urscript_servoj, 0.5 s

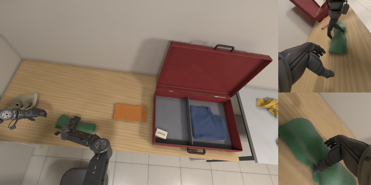R joints 63 9 -104 77 26 -61 88, 528 49 809, 0 0 -100, 99 11 0, 81, tips 12 -7 104, 18 86 105, 3 86 105, -11 86 103, -24 85 87. L joints 76 60 -102 86 123 -36 -60, 531 265 903, 4 -6 -100, -47 88 -7, 64, tips 12 -1 104, 18 -78 105, 3 -78 105, -11 -78 102, -23 -79 90. Torso joints 788. Base. Camera 277 -328 1965, 45 -7 -89, 7 -99 12
servoj([1.1073, 0.1489, -1.8100, 1.3493, 0.4546, -1.0712, 1.5387]) # right
rq_move(0) # right
set_thumb([0.012, -0.007, 0.104]) # right
set_index([0.018, 0.086, 0.105]) # right
set_middle([0.003, 0.086, 0.105]) # right
set_ring([-0.011, 0.086, 0.103]) # right
set_little([-0.024, 0.085, 0.087]) # right
servoj([1.3267, 1.0487, -1.7880, 1.4960, 2.1513, -0.6207, -1.0541]) # left
rq_move(53) # left
set_thumb([0.012, -0.001, 0.104]) # left
set_index([0.018, -0.078, 0.105]) # left
set_middle([0.003, -0.078, 0.105]) # left
set_ring([-0.011, -0.078, 0.102]) # left
set_little([-0.023, -0.079, 0.090]) # left
set_torso([0.788])
set_base([0.000, 0.000, 0.0000])

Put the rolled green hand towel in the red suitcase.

servoj([1.1876, 0.2005, -1.7870, 1.4823, 0.5189, -1.1498, 1.5265]) # right
set_thumb([0.012, -0.010, 0.103]) # right
set_index([0.018, 0.089, 0.104]) # right
set_middle([0.003, 0.089, 0.105]) # right
set_ring([-0.011, 0.090, 0.103]) # right
set_little([-0.024, 0.088, 0.086]) # right
servoj([1.3283, 1.0495, -1.7882, 1.4973, 2.1504, -0.6214, -1.0525]) # left
